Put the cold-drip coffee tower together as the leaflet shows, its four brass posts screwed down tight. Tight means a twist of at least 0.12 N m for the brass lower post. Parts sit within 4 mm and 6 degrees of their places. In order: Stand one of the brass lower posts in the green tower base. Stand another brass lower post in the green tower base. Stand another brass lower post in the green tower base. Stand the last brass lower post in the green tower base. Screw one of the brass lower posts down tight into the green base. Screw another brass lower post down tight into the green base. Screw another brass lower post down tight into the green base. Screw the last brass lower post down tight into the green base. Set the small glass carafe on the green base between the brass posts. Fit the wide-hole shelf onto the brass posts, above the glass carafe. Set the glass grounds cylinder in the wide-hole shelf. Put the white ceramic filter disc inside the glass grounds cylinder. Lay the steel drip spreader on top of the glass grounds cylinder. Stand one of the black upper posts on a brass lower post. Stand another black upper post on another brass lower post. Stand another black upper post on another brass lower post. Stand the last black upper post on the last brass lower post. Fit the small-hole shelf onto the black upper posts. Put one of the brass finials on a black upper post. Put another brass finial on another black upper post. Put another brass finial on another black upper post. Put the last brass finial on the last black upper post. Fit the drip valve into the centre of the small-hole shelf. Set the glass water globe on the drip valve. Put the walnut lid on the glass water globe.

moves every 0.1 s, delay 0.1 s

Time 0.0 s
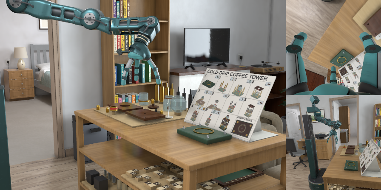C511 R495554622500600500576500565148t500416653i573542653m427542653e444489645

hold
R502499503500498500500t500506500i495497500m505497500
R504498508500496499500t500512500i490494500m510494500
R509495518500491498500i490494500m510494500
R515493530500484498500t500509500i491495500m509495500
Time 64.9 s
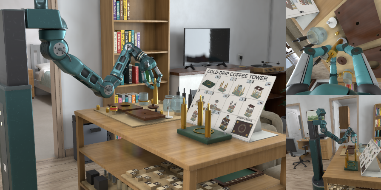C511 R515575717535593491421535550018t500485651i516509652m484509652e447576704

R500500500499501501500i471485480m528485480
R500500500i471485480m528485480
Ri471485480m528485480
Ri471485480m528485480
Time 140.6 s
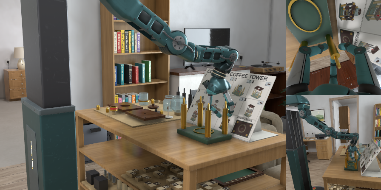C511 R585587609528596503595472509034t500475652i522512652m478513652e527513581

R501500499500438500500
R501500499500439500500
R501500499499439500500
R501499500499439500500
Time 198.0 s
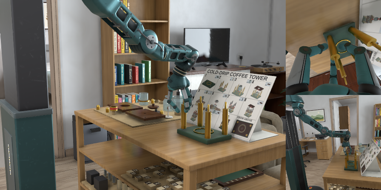C511 R543587629521598499598479496035t500474652i522513652m478513652e500511587

R501500499500439500500
R500499499500439500500
R500499499499439500500
R500499500499438500500
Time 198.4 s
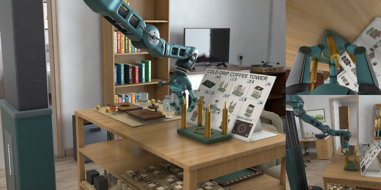C511 R543587629514598516566479572035t500474652i522513653m478513652e500508590

R501500500500438500500
R501500500500439500500
R501500500500439500500
R501500501500439499500
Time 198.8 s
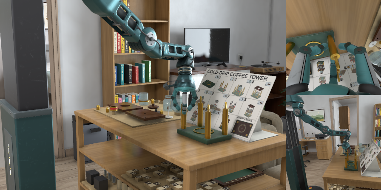C511 R544587629496598521487479597035t500474652i522513653m478513652e497511589

R501500501500438499500
R500500501500438499500
R500501501500439500500
R500501501500439500500
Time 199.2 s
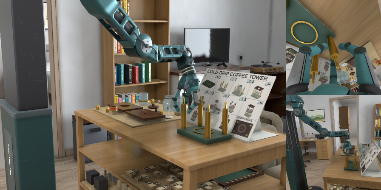C511 R543587629482598511417479551035t500474652i522513653m478513652e493517586

R501500501500441499500t500502500i498499500m502499500
R500500500500451499500t500508500i493496500m507496500
R500500500500464499500t500512500i490494500m510494500
R500500500500480500500t500504500i498499500m503498500
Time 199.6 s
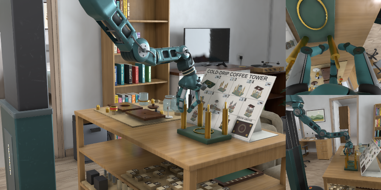C511 R544587629480598496403479485023t500480653i517510653m483510652e491521583

Rt500503498i495497497m504498498
Rt500507495i489494493m509495494
hold
Ri491494495
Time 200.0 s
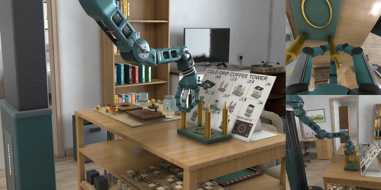C511 R544587629480598495405479479020t500482652i516509652m484509651e491521583

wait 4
R499498500
hold
hold
R499500500501512500500
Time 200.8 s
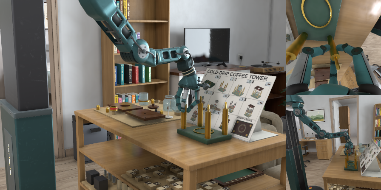C511 R544587629480598495405479479020t500481651i516509652m484509651e491521583

R499501500501526500500
R499501499500543500500t500507497i491494495m508495495
R499501499499554501500t500509496i489493494m510494494
R498501499499561501500t500510495i488492493m512493493
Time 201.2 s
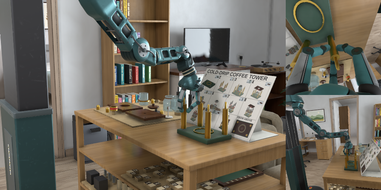C511 R544587629480598505405479521020t500481651i515509651m485509651e491520584

R498501499500562500500i487492493m512492493
R498501499500562500500i487492493
R498500500499562500500i487492493
R498500500499562501500
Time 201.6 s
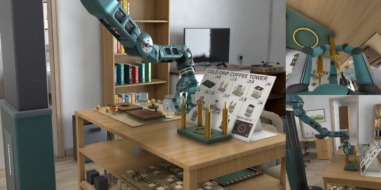C511 R544588629491598519455479587019t500482651i515509651m485509651e494515587

R498500501499562501500
R498500501500562501500
R498500501500562501500
R498500501500562501500i488492494m512492494
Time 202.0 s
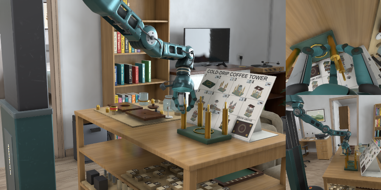C511 R543588629511598518548479585019t500482651i515509651m485509651e500508591

R498500502500562501500t500510496i488492494m512492494
R498500502501562500500i488492494m512492494
R499501502501561500500i489492494m512491493
R499501502501561500500i489492494m512491493
